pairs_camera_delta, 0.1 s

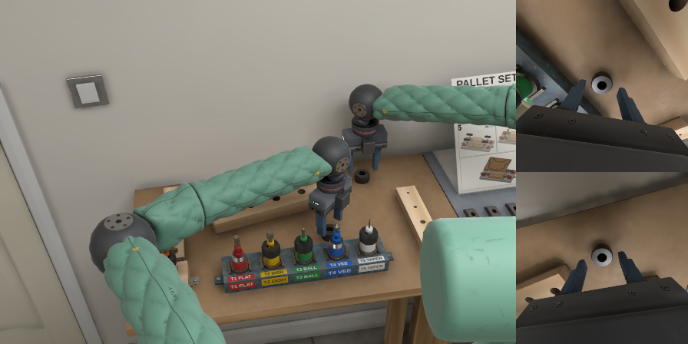R 284 -13 1571, 7 78 63, 99 -13 6, 57. L 176 124 1411, 7 77 63, 65 -51 56, 58. Base. Camera 1041, -7 -77 -63

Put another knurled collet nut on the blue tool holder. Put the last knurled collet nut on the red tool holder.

R: position x=+1 y=+11 z=+10 | L: position x=+1 y=+12 z=+10 | base forward=+0 left=+0 turn_left=+0.0
